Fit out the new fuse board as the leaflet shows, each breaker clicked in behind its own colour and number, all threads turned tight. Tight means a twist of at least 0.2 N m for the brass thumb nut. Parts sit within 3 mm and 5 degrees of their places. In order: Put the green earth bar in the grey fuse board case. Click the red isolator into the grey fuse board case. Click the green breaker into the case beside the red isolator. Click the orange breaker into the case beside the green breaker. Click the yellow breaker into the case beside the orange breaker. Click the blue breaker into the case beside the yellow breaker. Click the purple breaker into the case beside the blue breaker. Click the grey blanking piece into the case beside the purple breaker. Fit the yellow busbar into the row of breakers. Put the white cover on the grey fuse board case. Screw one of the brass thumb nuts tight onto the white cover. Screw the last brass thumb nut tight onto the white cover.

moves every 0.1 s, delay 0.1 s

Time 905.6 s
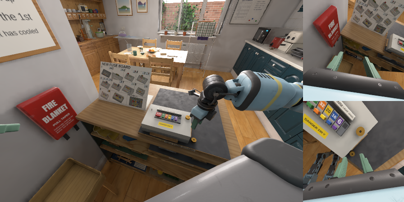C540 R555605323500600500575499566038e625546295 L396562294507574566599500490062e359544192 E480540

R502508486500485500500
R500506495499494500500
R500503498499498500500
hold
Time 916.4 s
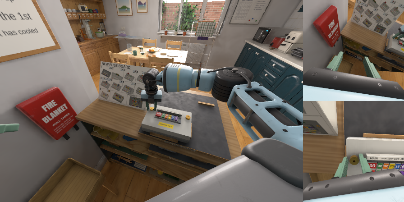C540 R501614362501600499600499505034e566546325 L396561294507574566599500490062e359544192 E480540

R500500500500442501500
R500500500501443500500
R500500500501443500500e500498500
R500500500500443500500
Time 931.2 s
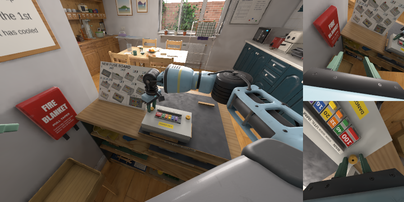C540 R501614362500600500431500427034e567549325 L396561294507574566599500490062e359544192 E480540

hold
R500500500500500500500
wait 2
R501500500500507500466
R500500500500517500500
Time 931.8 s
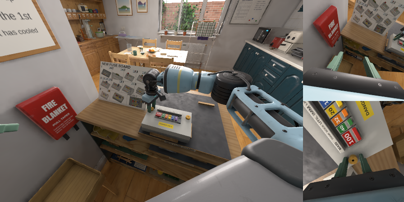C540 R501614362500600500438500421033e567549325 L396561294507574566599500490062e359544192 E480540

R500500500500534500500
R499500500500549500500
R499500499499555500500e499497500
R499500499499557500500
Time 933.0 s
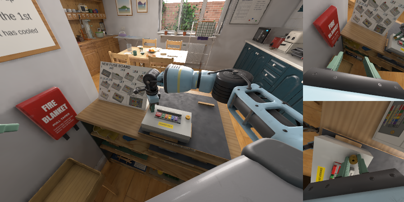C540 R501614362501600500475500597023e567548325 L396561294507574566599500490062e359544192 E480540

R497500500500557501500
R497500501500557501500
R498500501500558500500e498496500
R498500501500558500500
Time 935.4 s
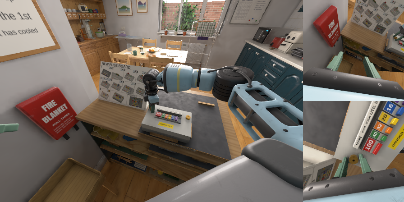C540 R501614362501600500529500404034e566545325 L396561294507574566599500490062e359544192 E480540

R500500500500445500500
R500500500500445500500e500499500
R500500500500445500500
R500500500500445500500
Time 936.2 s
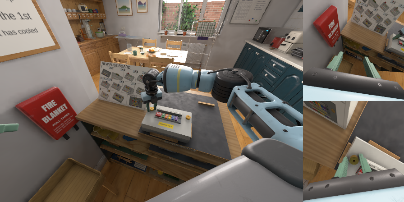C540 R501614362501600500592499538034e566547325 L396561294507574566599500490062e359544192 E480540

R500500500500445501500e501498500
R500500500500445501500
R500500500500445500500
R500500500500445500500
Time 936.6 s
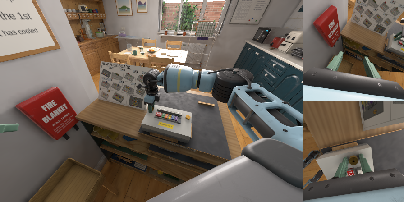C540 R501614362500600500523500597034e567547325 L396561294507574566599500490062e359544192 E480540

R499500500501445500500
R500500500501445500500
R500500500500445500500
R500500500500449500500
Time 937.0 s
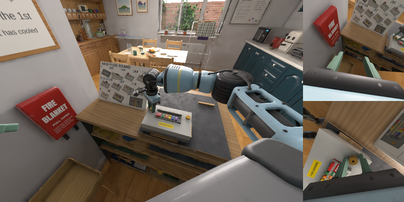C540 R501614362500600500444500583034e567548325 L396561294507574566599500490062e359544192 E480540

R500500500500468500500
R500500500500489500500e499497500
hold
R500500500
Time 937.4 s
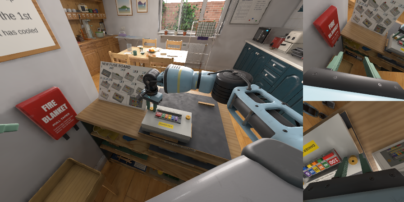C540 R501614362500600500416500555034e567549325 L396561294507574566599500490062e359544192 E480540

hold
hold
R500500500500507500466
R500500500500516500500
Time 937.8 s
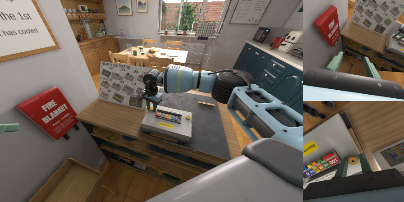C540 R501614362500600500417500556034e567548325 L396561294507574566599500490062e359544192 E480540

R500500500500532500500
R499500501500547500500
R499500501500553500500
R499500501500554500500
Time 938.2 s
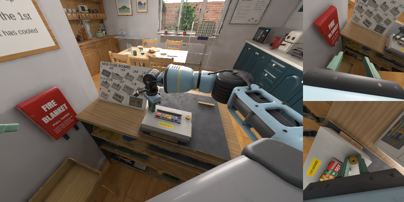C540 R501614362501600500459500591024e567548325 L396561294507574566599500490062e359544192 E480540

R499500500500554500500e499497500
R499500500500554500500
R499500500500555500500
R499500500500552500500
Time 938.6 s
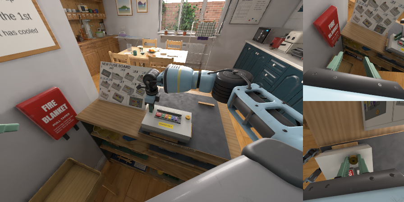C540 R501614362501600500539500592024e567548325 L396561294507574566599500490062e359544192 E480540

R499500501500535500500
R499500500500517500500
R499500500500509500500
R499500500500508500500
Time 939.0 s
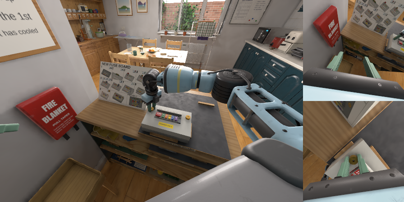C540 R501614362501600500575499566024e567548325 L396561294507574566599500490062e359544192 E480540

R499500500500508500500
R499500500500508500500
R499500500500508500500
R500500500500499500500
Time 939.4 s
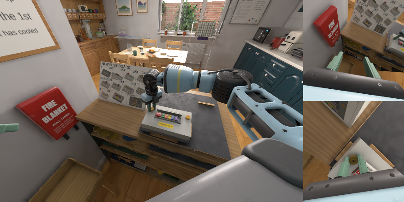C540 R501614362501600500583499556024e567548325 L396561294507574566599500490062e359544192 E480540

hold
hold
hold
hold
R500500500500507500500
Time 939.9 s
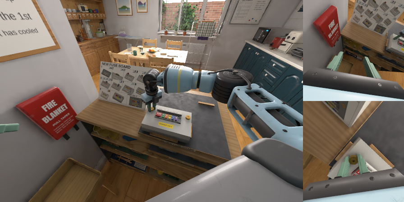C540 R501614362501600500581499558024e567548325 L396561294507574566599500490062e359544192 E480540

R500500500500514500500
R500500500500517500500
R500500500500516500500
R500500500500510500500
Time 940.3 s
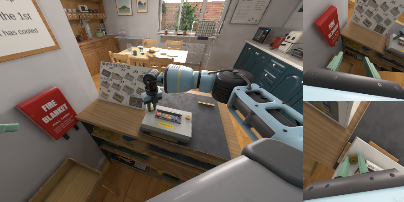C540 R501614362501600500591499541024e567548325 L396561294507574566599500490062e359544192 E480540

R500500500500504500500
hold
hold
R500500500500507500500
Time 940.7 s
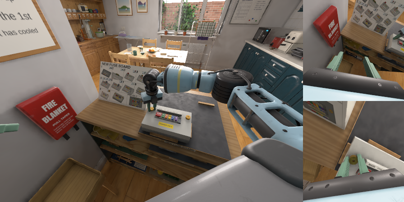C540 R501614362501600500594499535024e567548325 L396561294507574566599500490062e359544192 E480540

R499500500500513500500
R499500500500515500500
R500500499500515500500
R500500499500510500500
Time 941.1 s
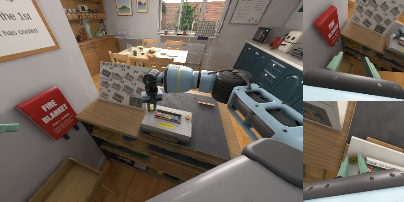C540 R501614362501600500598499518024e567548325 L396561294507574566599500490062e359544192 E480540

hold
hold
R499500499500507500500
R499500499500514500500
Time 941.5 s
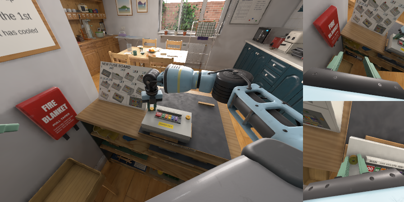C540 R501614362501600500599499510024e567548325 L396561294507574566599500490062e359544192 E480540

R499500499500516500500
R499500499500515500500
R499500500500510500500
hold
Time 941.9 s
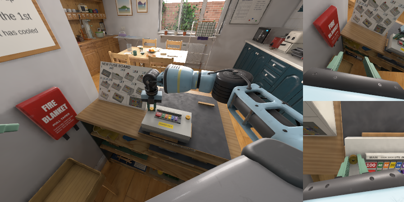C540 R501614361501600500599499488024e567548325 L396561294507574566599500490062e359544192 E480540

hold
R499500500500506500500
R499500500500513500500
R499500500500516500500
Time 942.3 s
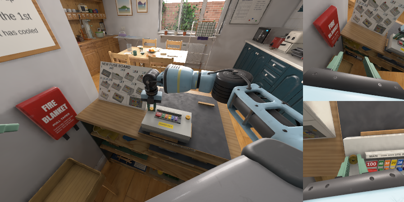C540 R501614361501600500598499480023e567548325 L396561294507574566599500490062e359544192 E480540

R499500500500515500500
R499500500500509500500
hold
hold
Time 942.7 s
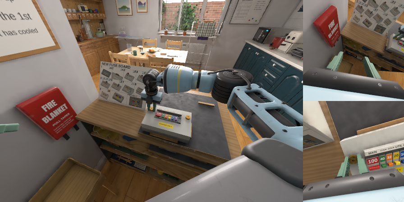C540 R501614361501600500593499464023e567548325 L396561294507574566599500490062e359544192 E480540

R499500500500505500500
R499500500500509500500
R499500500500511500500
R499500500500510500500
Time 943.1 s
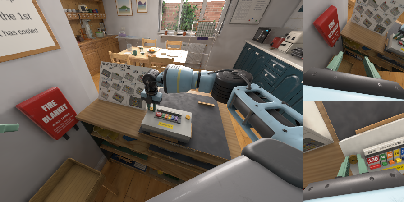C540 R501614361501600500590499456023e567548325 L396561294507574566599500490062e359544192 E480540

R499500500500506500500
hold
R499500500500501500500
hold
R499500500500502500500
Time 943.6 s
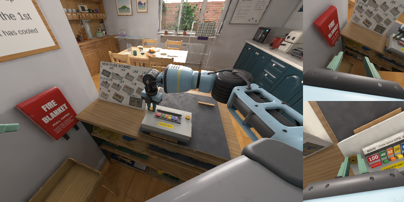C540 R501614361501600500586499449023e567548325 L396561294507574566599500490062e359544192 E480540

R499500500500507500500e500496500
R499500500500512500500
R499500500500510500500
hold
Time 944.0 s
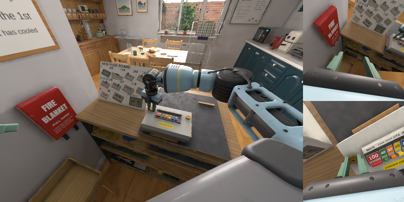C540 R501614361501600500581499441023e567547325 L396561294507575566599500490062e359544192 E480540

hold
R500500500500494500511
R499500500500484500500
R500500501500470500500
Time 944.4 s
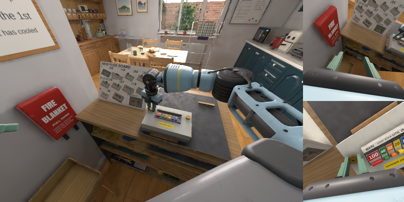C540 R501614361501600500581499441026e567547325 L396561294507574566599500490062e359544192 E480540

R501501501500459500500
R501500501500454500500
R500500501500456500500
R499500500500472500500
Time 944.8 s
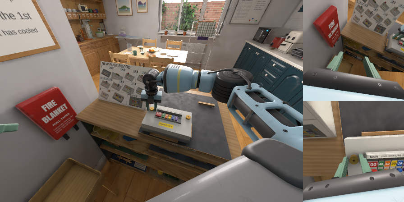C540 R501614361501600500600499494034e567548325 L396561294507574566599500490062e359544192 E480540

hold
R500500500
hold
R500500500500501500466
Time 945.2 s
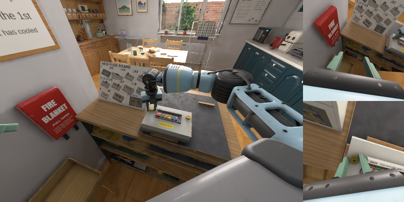C540 R501614362501600500598499518034e567548325 L396561294507574566599500490062e359544192 E480540

R500500500500507500500
R499500500500513501500
R500500500500499500500
hold
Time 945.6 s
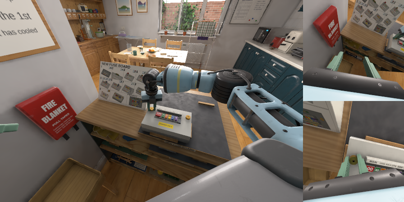C540 R501614362501600500600499509023e567548325 L396561294507574566599500490062e359544192 E480540

hold
R499500500500500500500
hold
hold
R499500500500505500500
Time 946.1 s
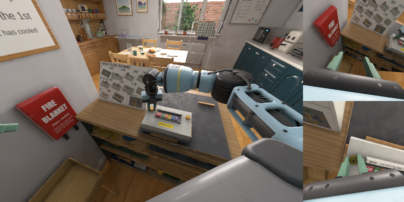C540 R501614362501600500599499515023e567548325 L396561294507574566599500490062e359544192 E480540

R500500500500513500500
R500500499500518500500
R499500499500519500500
R499500499500514500500
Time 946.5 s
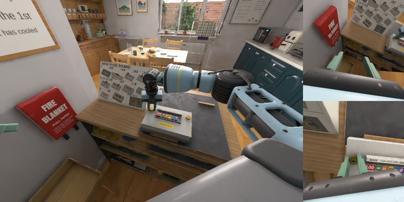C540 R501614362501600500600499498023e567548324 L396561294507574566599500490062e359544192 E480540

hold
R499500500500504500500
hold
R499500500500503500515
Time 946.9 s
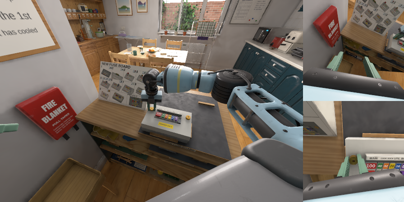C540 R501614362501600500600499491023e567548325 L396561294507574566599500490062e359544192 E480540

hold
hold
hold
hold
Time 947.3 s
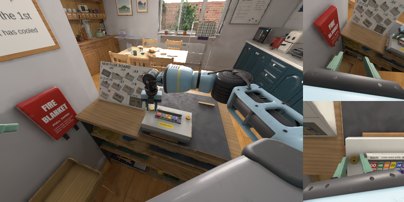C540 R501614362501600500599499489038e567548325 L396561294507574566599500490062e359544192 E480540

R501491500
R502479499
R506469497502497502500
R513466494504493504500
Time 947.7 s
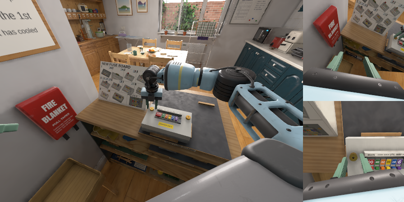C540 R501608361501600500599499489038e568546324 L396561294507574566599500490062e359544192 E480540

R522464490509486507500
R529463487514479510500
R534461485517476511500
R537459483519475510500e568492469
